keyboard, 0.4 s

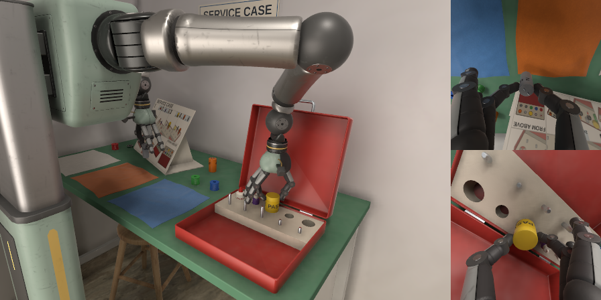R 155 399 774, 0 100 0, -100 0 -8, 36, tips 0 -29 145, 23 80 145, 0 25 146, -23 80 145. L -310 334 1063, 1 100 0, -72 0 69, 20, tips 0 20 145, 23 -85 143, 0 -17 146, -23 -85 143. Base. Camera 481, 1 31 95, 100 -2 0

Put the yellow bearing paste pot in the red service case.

R> d1 f3 x14 L> x14
